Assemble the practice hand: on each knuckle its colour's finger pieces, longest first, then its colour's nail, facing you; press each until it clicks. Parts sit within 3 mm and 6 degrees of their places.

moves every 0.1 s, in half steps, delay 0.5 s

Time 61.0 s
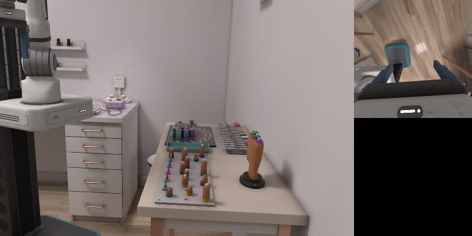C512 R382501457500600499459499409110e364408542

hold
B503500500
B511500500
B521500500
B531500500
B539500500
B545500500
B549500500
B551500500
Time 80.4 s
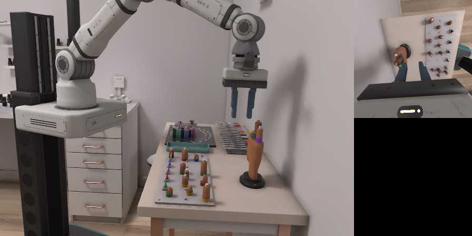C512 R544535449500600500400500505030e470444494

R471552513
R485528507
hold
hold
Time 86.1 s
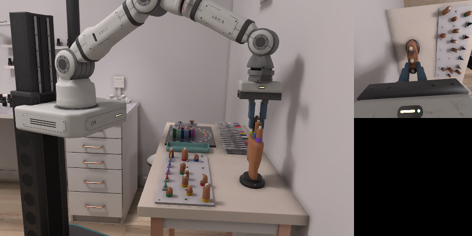C512 R556543454501600500400501505017e479454495

hold
hold
hold
hold
R500468500
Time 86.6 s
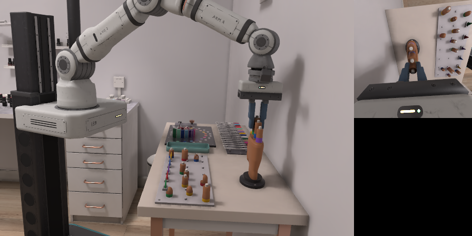C512 R556543454500600500400500505020e478454495

R494438500
R462432499
R428456497
R412500473
R413542447
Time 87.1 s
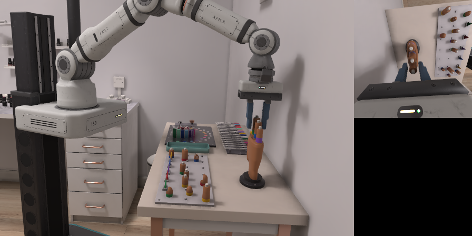C512 R556543454500600500400500505029e479454495

R427574426
R439580418
R444582415
R444582415
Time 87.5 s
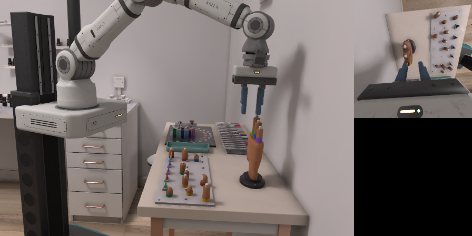C512 R549532454500600500400500505029e472445497

R450578419
R455572428
R464560444
R476544461
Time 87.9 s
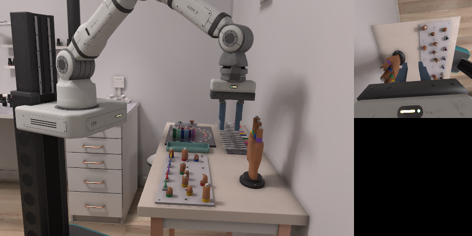C512 R535542442500600500400500505029e466444489

R488524481
hold
hold
hold
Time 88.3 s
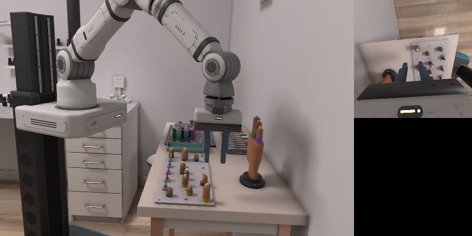C512 R523561424500600500400500505029e465453477

hold
R498526501
R496552501
R497562503502500499500
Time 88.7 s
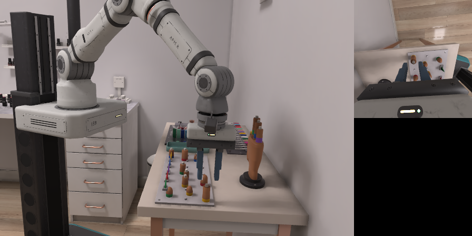C512 R519567418500600500400500505029e465457473

R498548501
R498526501
hold
hold
R500498500500500500471
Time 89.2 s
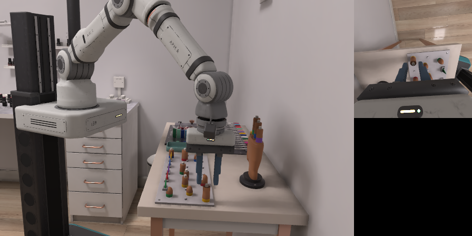C512 R519570418500600500400500505029e466460472

hold
hold
hold
hold
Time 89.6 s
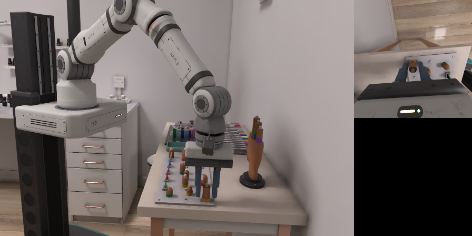C512 R519578418500600500400500505029e467463471

hold
hold
hold
R501472504
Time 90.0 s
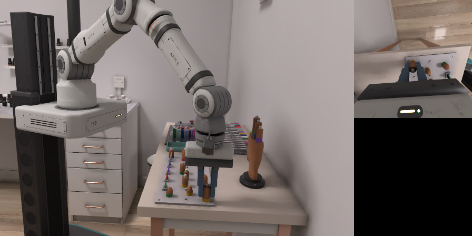C512 R519578418500600500400500505017e467463471

R506444513
R518424538
R531424566
R542422581
R544424587
R542424588
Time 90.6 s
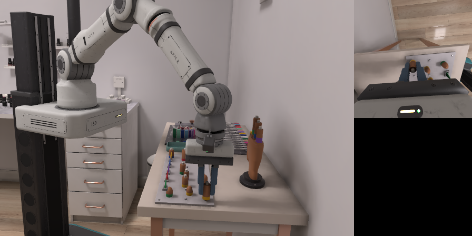C512 R519575419500600500400500505017e467462471

R544426587
R545426586
R551430583
R561442569
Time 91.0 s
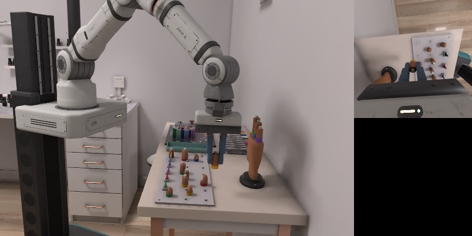C512 R526559432500600500400500505017e466451480

R571456554
R566476530
R552490513
R530498501
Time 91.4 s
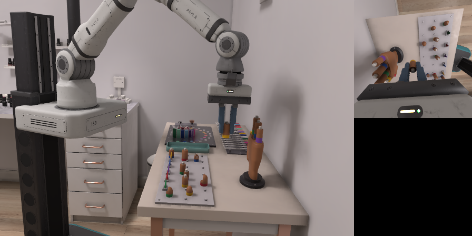C512 R535544450500600500400500505017e466442493

hold
hold
hold
hold
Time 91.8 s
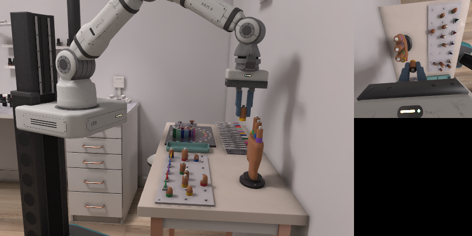C512 R548536460500600500400500505017e471442499

R513506500
R523512499
R527518500498500501500
R521518500
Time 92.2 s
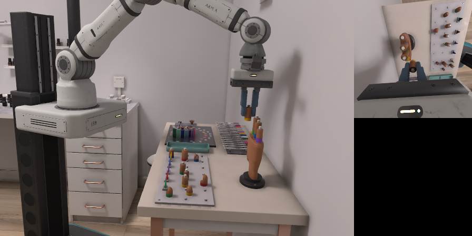C512 R551536460500600501400500505017e473445499

R511520501
R502520499
R500518500
R500514500
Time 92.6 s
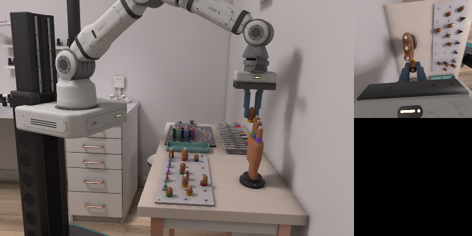C512 R554538460500600500400500505017e475447499

R500512500
R500512500
R500516500
R500520500
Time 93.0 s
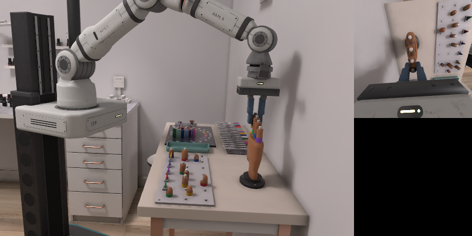C512 R556542460500600500400500505017e478451498

R498528501
R498536501
hold
R499536498
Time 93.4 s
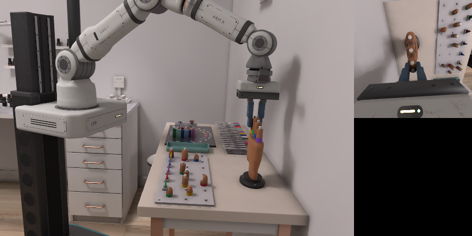C512 R556544460500600500400500505017e478452498

hold
hold
R499518498
R499504498501500502511
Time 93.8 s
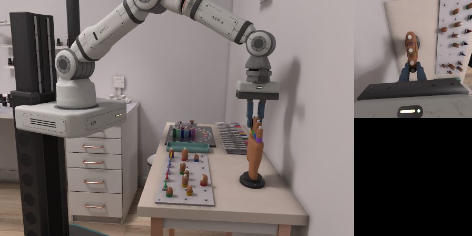C512 R556544460501600500400501505017e479452498

R499500498
hold
R500500500
hold
hold
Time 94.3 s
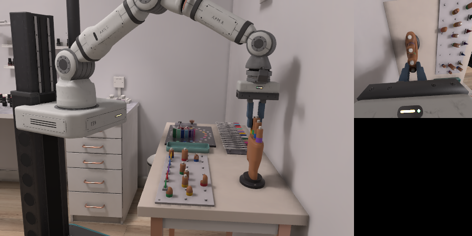C512 R556544460501600500400501505017e479452498

hold
hold
R500470500
R494444500500500500495
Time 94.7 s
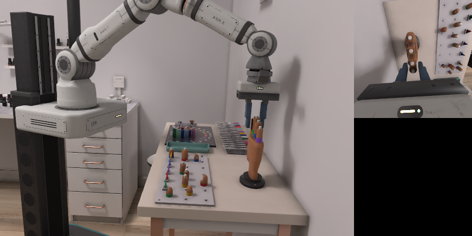C512 R556544460500600500400500505028e478452498

R463438503
R429460507500494500500
R416490520500462500500
R422518532500426500500
R439536540501404502500
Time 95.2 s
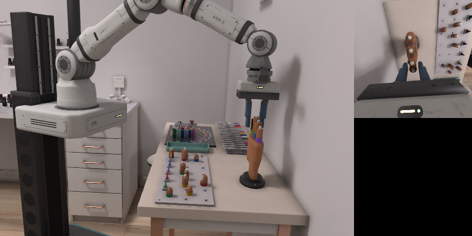C512 R556543460500600500400500505028e478451498

R453536537501398502500
R463534536502396499500
R467532535502396499500
R469532535500398500500
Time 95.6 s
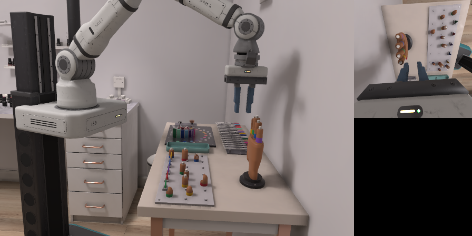C512 R545534461501600500400501495023e469439501

R470530532500398500500
R472528532500398500500
R471528530500396500500
R471528530500396500500
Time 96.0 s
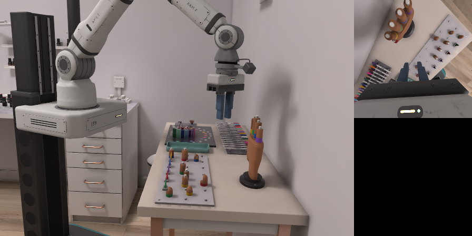C512 R534541469500600500427500431023e464433504

R471528530501398502500
R471528530501398502500
R470528532502396499500
R470528532502396499500
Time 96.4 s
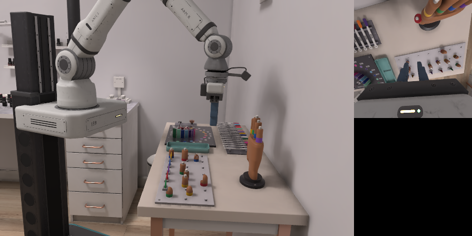C512 R528548476500600500492500400023e462431507

R468530533500398500500
R468534533500398500500
R467536535502398499500
R465542536502398499500
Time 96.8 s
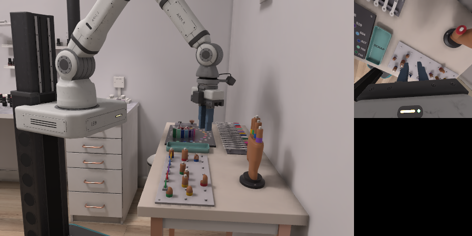C512 R522554482500600500561500421023e462430509

R466548538500402500500
R470548532500424500500
R476540524500450500500
R487524512500476500500
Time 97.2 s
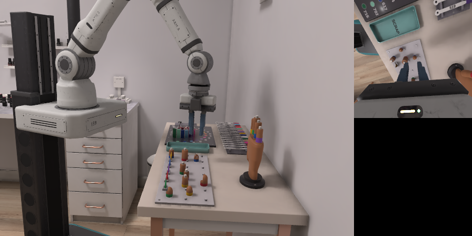C512 R517559488500600500596500473023e462429511

hold
hold
hold
R501510498
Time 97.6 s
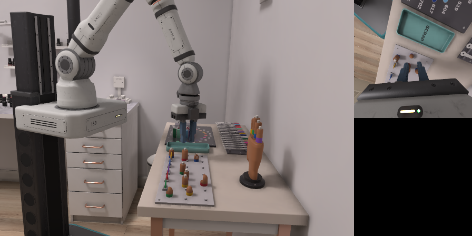C512 R509570496500600500589500546023e465431513

R503522495
R503526495
R501520498
R498510501
R498504501
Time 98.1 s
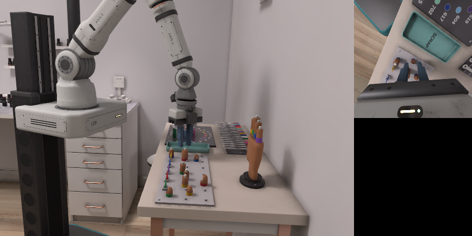C512 R508573498500600500583500555023e466432513

hold
R500500500500500500489
hold
hold
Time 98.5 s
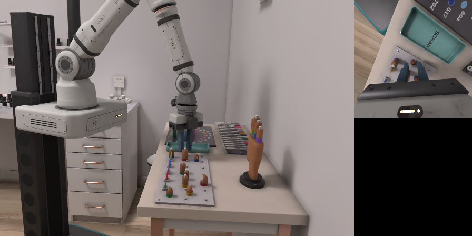C512 R508577497500600500583500555023e469435511

hold
R500502500500500500497
R500508500
R500514500500500500494
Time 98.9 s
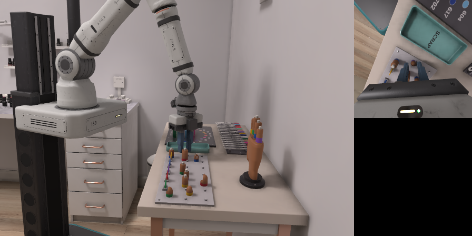C512 R508578497500600500583500555018e469436511

R500516500500500500494
R500516500502500499495
hold
hold
hold
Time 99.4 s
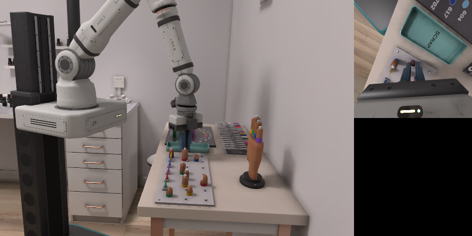C512 R508578497500600500583500555011e470436511

hold
hold
R500486500
R499458496
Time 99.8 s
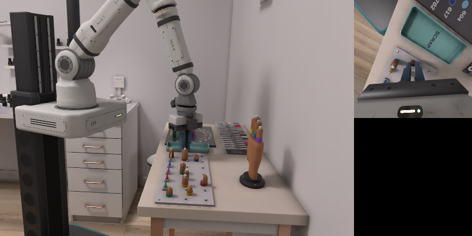C512 R508578497500600500583500555010e470436511

R500430479500498500500
R497422457
R499448421498496501500
R497482394499494502500
R496502378501492502500
R495504376500492500500
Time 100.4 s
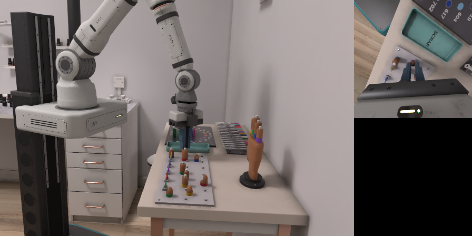C512 R508573497500600500583500555010e467434512

R494502385498492501500
R495500397498494501500
R498500419498496501500
R499500442
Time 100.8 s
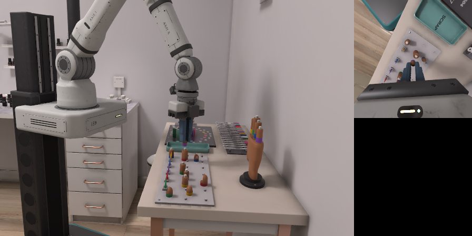C512 R507564483500600500582500558010e460429507

R499500469498498501500
hold
hold
hold
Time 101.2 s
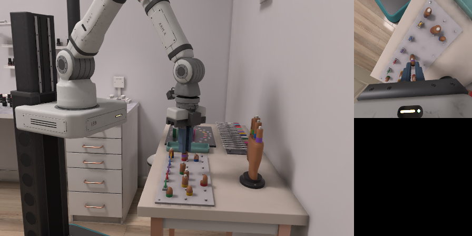C512 R506564456499600500578501562010e459434494

hold
R505506494
R509510487
R510514484
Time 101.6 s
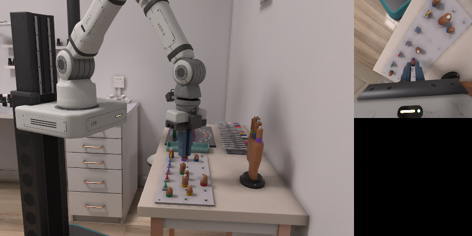C512 R506564450499600499578502563010e459437490

R507516489
R505518494
R501518498
R500516500
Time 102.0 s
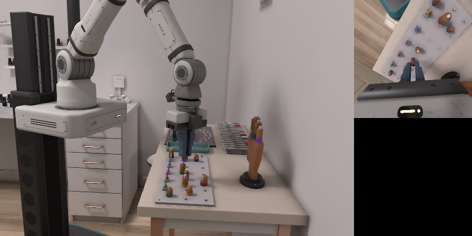C512 R506565450499600499578502563010e459437490

R498514501
R500512500
R500512500
R500508500
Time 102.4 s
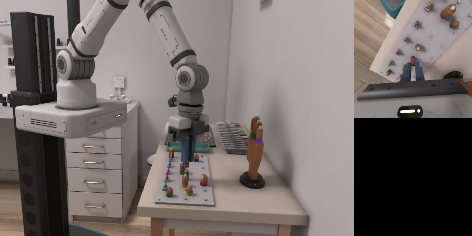C512 R508568448499600499578502563010e461440488

hold
hold
R500514500
R500518500
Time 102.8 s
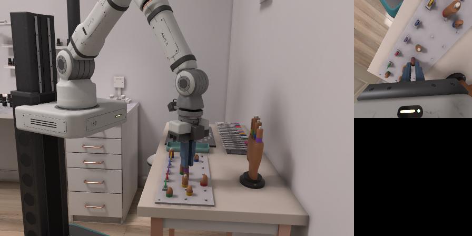C512 R508571448499600499578502563010e462442487

R500524500
R500528500
R499528502
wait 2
R501514502
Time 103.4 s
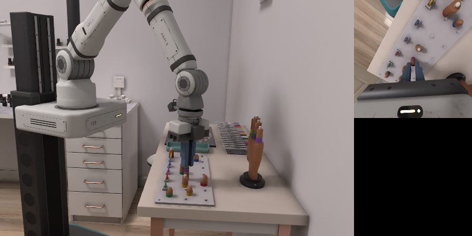C512 R508571448499600499578501563010e462442486

R500504500502508499500
R498502501500548500500
R498500501500590500500
R498500501500614500500
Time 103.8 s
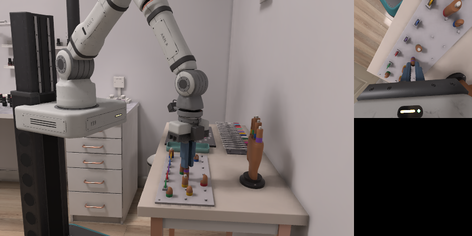C512 R508571448499600499578502563010e463442486

R500500500500620500500
R500502500501620502500
R498502501501620502500
R498502501498620501500
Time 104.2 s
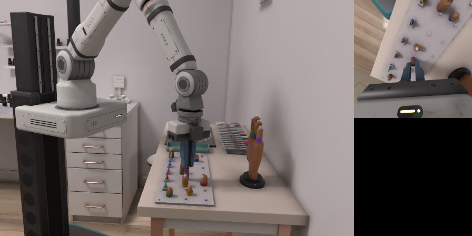C512 R508571448499600499589501545010e462442486

R498502501498620501500
R498502501501620502500
R500502500500612500500
R500502500500572500500
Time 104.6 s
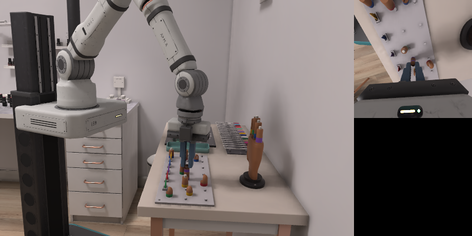C512 R508571448499600501593501463010e462442486

R498502501500528500500
hold
hold
R500474500
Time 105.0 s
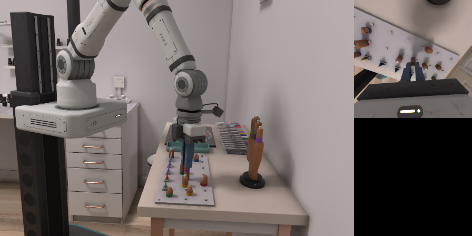C512 R508571448500600501533501406010e462442486

R502444499501504502500
R513414496498526501500
R527404494498552501500
R541406491500576500500
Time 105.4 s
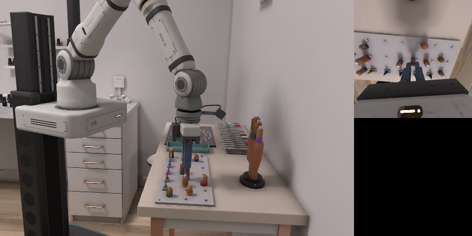C512 R508571448500600501512501401010e462442486

R550416491501590502500
R551424490500598500500
R550430491500598500500
R547432490500598500500
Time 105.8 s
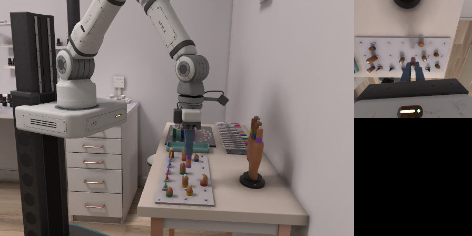C512 R509559447500600501500501400010e458437489

R551432489500598500500
R566434490500598500500
R579438490500594500500
R587454490500572500500
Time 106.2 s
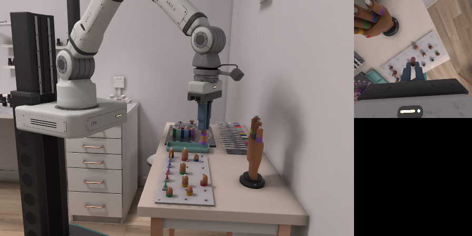C512 R519542446501600501440501420010e457433493

R589474491500544500500
R575490494499520498500
R556498498
R529498499
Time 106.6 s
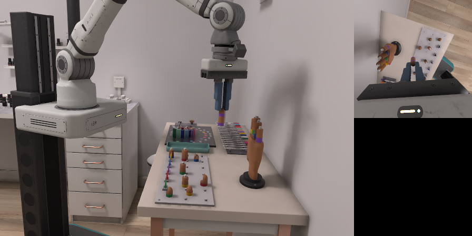C512 R531527443501600501403501477010e459435494

hold
hold
hold
R510506499
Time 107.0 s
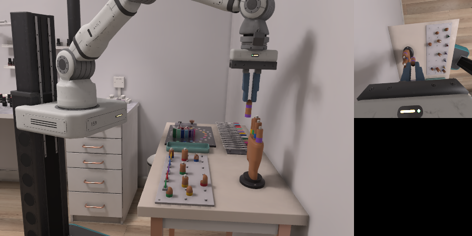C512 R548522442501600500400501505010e469445492

R523514499
R525518501499500502500
R520520502
R511518501500500500500
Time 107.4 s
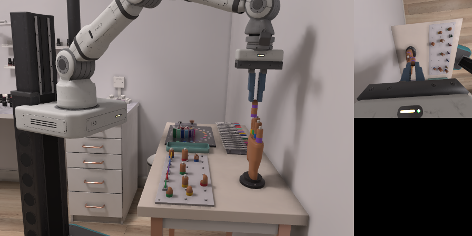C512 R550522442502600500400502505010e472448491

R504520501
R500518500
R498514501
R500512500
